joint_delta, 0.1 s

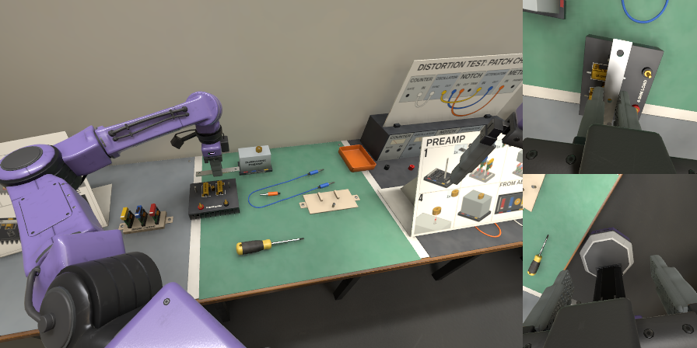R joints 146 23 59 82 101 117 -172, 476 -107 385, 0 0 -100, 0 -100 0, 94. L joints 132 87 50 108 -51 -111 11, 435 449 134, 1 -1 -100, -70 -71 0, 17. Torso joints 727. Base. Head 36 46. Camera 115 48 623, 57 41 -72, 59 -81 0

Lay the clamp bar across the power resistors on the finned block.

R500501499500500499500500 L476545471502429550444483 B500500500
